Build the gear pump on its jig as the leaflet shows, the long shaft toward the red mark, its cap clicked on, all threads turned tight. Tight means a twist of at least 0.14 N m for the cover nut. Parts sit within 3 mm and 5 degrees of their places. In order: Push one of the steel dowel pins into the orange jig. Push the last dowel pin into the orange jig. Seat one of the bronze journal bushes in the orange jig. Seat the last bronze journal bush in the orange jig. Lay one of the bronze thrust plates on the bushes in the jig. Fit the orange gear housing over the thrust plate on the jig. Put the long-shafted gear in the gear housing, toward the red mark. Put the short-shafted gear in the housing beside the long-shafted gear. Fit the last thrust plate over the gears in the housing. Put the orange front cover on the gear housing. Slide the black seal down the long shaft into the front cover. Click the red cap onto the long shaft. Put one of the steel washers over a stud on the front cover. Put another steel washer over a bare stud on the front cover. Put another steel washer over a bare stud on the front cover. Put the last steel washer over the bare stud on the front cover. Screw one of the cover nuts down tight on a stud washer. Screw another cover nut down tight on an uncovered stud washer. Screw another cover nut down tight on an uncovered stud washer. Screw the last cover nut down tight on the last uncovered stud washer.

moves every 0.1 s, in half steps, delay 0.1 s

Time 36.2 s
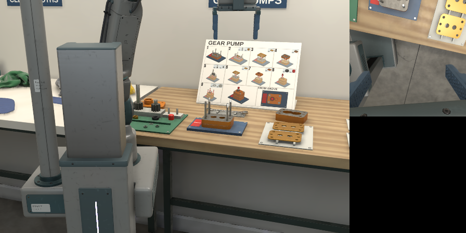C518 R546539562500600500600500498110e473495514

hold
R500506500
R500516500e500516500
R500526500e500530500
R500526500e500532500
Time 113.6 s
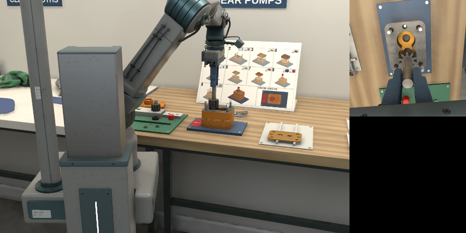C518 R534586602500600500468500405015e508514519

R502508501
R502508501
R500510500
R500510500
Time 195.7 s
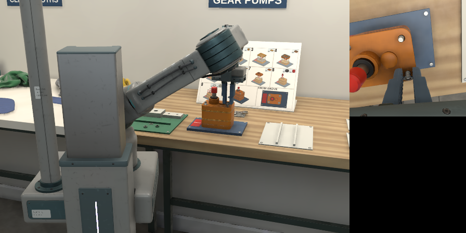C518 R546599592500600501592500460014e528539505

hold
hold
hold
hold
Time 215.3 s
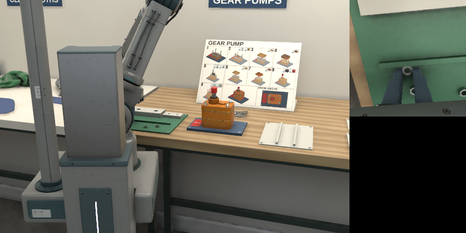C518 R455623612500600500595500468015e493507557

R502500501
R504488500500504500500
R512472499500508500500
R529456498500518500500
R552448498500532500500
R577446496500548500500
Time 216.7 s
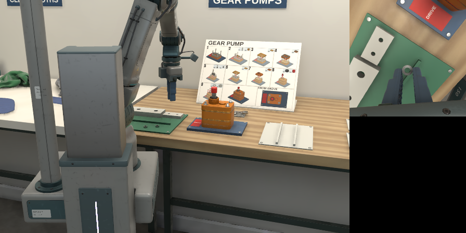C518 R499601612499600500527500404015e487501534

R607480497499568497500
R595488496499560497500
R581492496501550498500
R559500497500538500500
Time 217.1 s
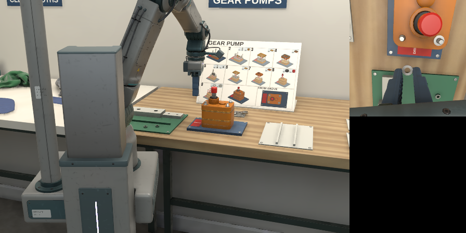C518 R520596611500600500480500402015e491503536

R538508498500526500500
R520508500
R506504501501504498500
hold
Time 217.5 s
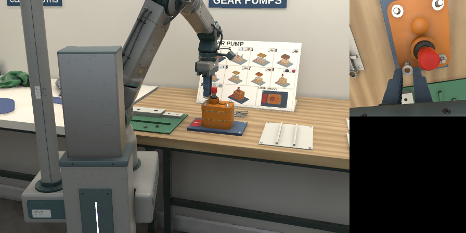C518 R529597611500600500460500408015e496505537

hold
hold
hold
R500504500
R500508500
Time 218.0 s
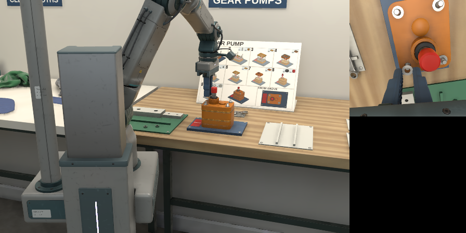C518 R529597611500600500460500408015e495505537

R500512500
R500512500
R498512499
R498510499
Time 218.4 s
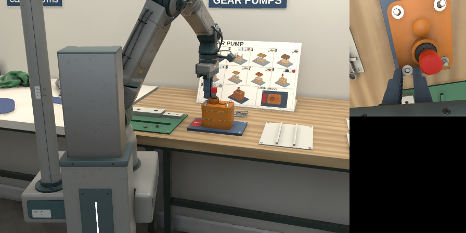C518 R530599611500600500460500408015e496505537

R500510500
R500510500
hold
R500502500
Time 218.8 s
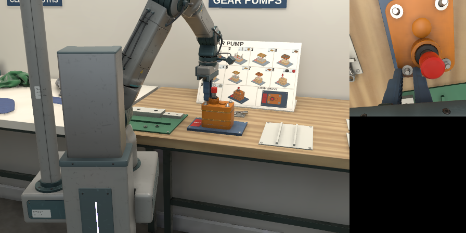C518 R529602611500600500460500408015e497506537

hold
hold
R500500500500500500510
R500500500500500500508
hold
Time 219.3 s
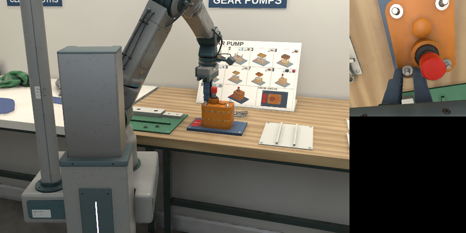C518 R529602611500600500460500408020e498506537

hold
R500494500
R500480500
R496470498500496500500
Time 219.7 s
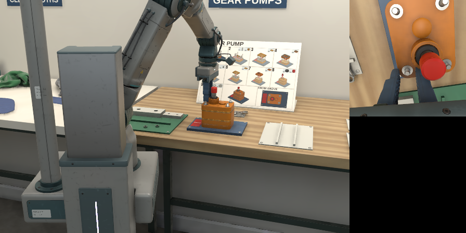C518 R529602611500600500460500408023e497506537

R490474498500488500500
R484486497500478500500
R479494497500470500500
R474498494500462500500
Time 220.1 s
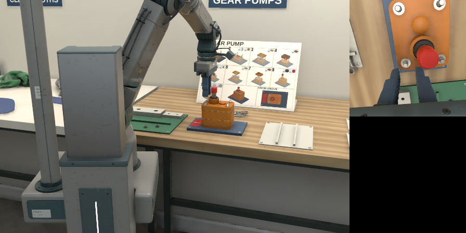C518 R528597611500600500468500405023e495504536

R466502493500452500500
R458506491499442502500
R454508490499434502500
R452510489500430500500
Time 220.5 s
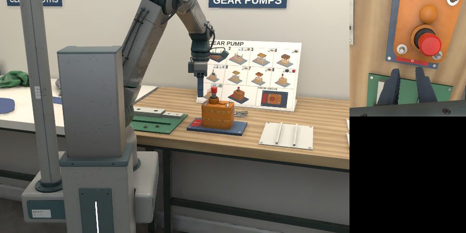C518 R521597609500600500499500400023e493504533

R450512488500428500500
R450514490500428500500
R450516490500428500500
R450516490500430500500
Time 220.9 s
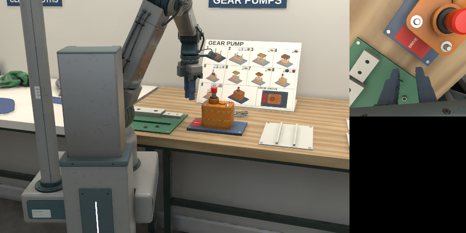C518 R511599607500600500548500412023e494504528

R450518490500430500500
R450520490500428500500
R450520488500428500500e539524487
R450522488497428501500e544526492
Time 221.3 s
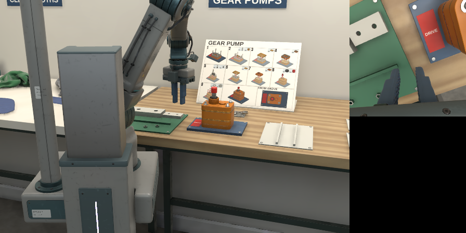C518 R501603604500600500584500446023e499507524

R450524490499430502500e543528498
R451528491500430500500e540528503
R452530489500432500500e539526507
R454534490500436500500e537526515
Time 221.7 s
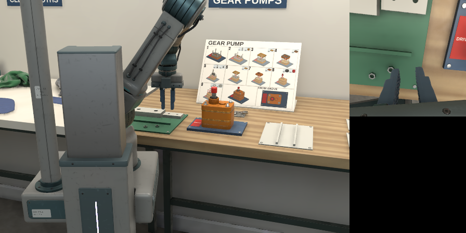C518 R491608602500600500600500493023e507512523

R461534493500446500500
R470534493500458500500
R480532495499472502500
R488526497499484502500
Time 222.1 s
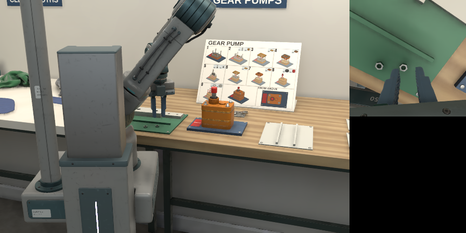C518 R484615600500600500595500532023e513517527

R496514500
R498504499500498500500
hold
hold
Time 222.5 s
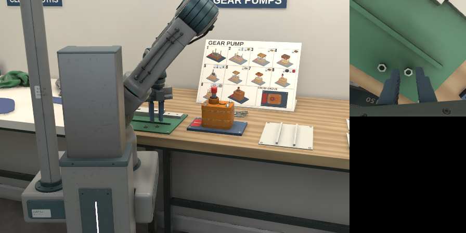C518 R482618600500600500592500539023e515518529

R499512502
R501522503
R501526503
R502520501
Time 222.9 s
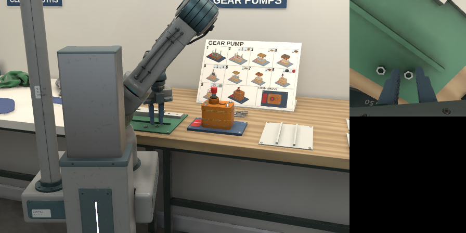C518 R482621600500600499592500539023e515518531

R500512500
hold
hold
hold
R500500500500498500477
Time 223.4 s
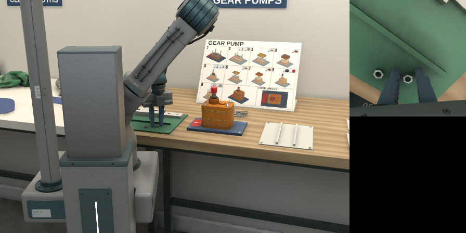C518 R482623600500600500592500539023e516518533

hold
R500500500500500500500
hold
R500490500
R500472500500498500500e500500482
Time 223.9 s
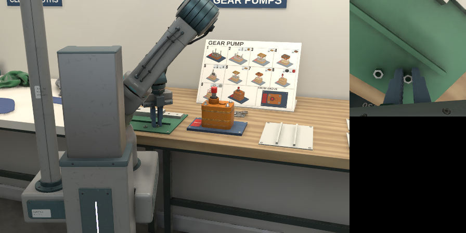C518 R482623600500600500592500539012e516518533

R505448503500492500500e500502467
R516426503500484500500e505508456
R532416506500470500500e518522451
R553414509500452500500
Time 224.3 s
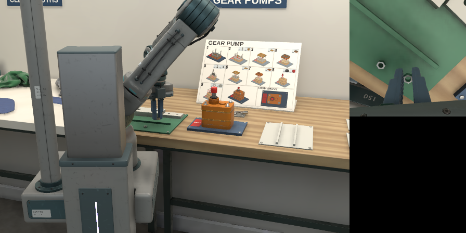C518 R483614600500600500590500544012e516519527

R569424513500436500500
R577440514500428500500
R577458514500426500500e551560495
R579472515498426499500e550562501
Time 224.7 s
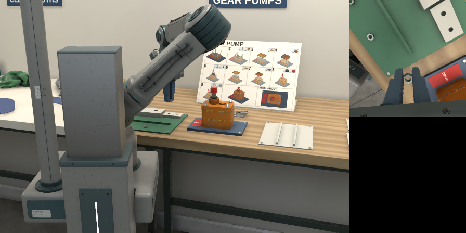C518 R496598603499600500566500575012e523527520

R579480515499426497500e546562506
R579488515501426498500
R577494514500428500500
R575502513500430500500
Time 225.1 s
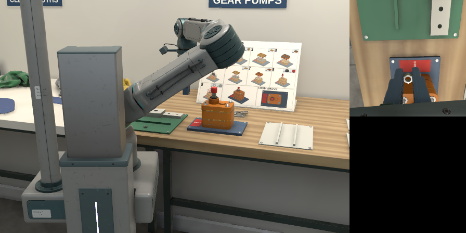C518 R511594606500600500520500598012e533540521

R567506512501436498500e514522507
R557510511501446498500e507512503
R542512509501460498500e505508504
R528518506500472500500e505510503
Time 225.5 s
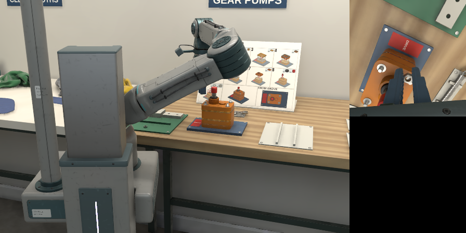C518 R525594609500600500476500597012e537546522

R516514503500484500500e502502501
R506508501e498498499
hold
R500500500500500500500
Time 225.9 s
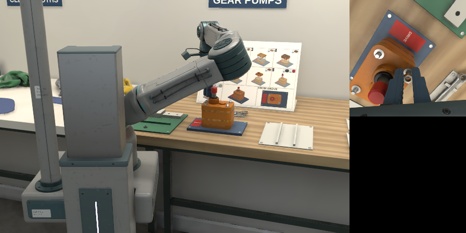C518 R529597610500600500463500593012e537548523

hold
R500500500
R500504500
R500508500
R500510500
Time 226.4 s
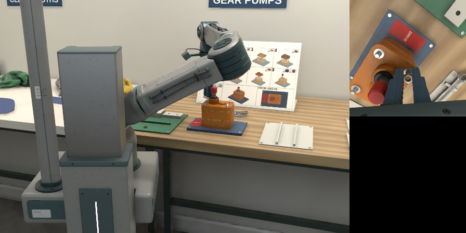C518 R530597610500600500463500593012e537548523

R500510500
R500510500
R500510500
hold
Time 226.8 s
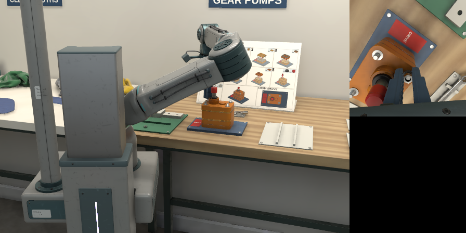C518 R530600610500600500463500593012e538548522

hold
R499502502500546500500
R500502504500594500500e479460501
R499502506500620500500
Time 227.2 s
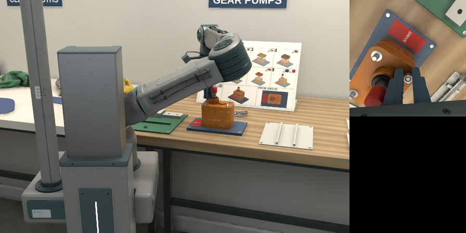C518 R530600610500600500472500596012e537547522

R501502507500620500500
R502502505500620500500e467446509
R504500506500622500500
R505500504500622500500
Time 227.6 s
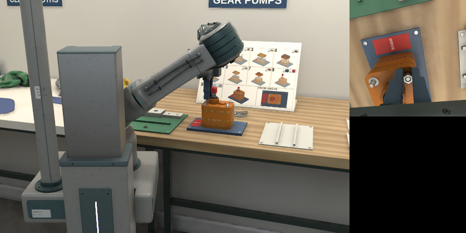C518 R530600611500600500552500585012e531536523

R505500504498622499500e460448514
R505500503498620499500
R505500503500620500500
R506500501500620500500
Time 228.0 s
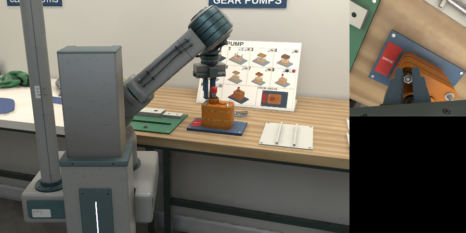C518 R531600612500600500598500517012e523526526

R504498500500612500500
R504498500500574500500
R502498501
R499498502500506500500
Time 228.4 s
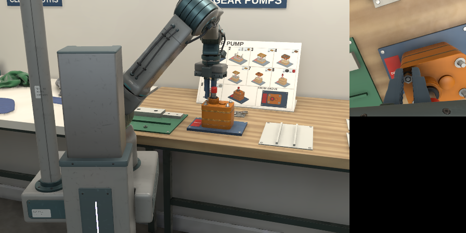C518 R532600612500600500585500448012e514517529

hold
hold
R496498503500452500510
R496498505500406500505
